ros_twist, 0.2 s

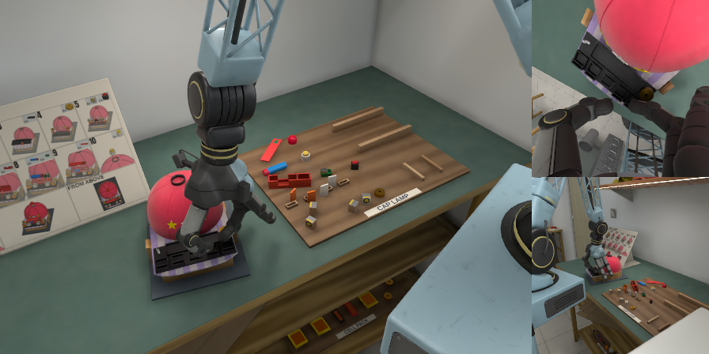R 522 210 82, -1 23 -97, 9 -97 -23, 23, tips 0 -23 158, 30 122 159, 0 23 162, -30 122 159. Camera 77 481 656, 56 -52 -64, -71 -70 -6

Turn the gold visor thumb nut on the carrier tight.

twist: {linear: {x: 0.012, y: -0.073, z: -0.033}, angular: {x: 0.00, y: 0.00, z: 0.00}}
gripper: {position: 0.021}
thumb: {thumb_x: 0.000, thumb_y: 0.000, thumb_z: 0.000}
index: {index_x: 0.000, index_y: 0.000, index_z: 0.000}
middle: {middle_x: 0.000, middle_y: -0.004, middle_z: -0.007}
ring: {ring_x: 0.000, ring_y: 0.000, ring_z: 0.000}
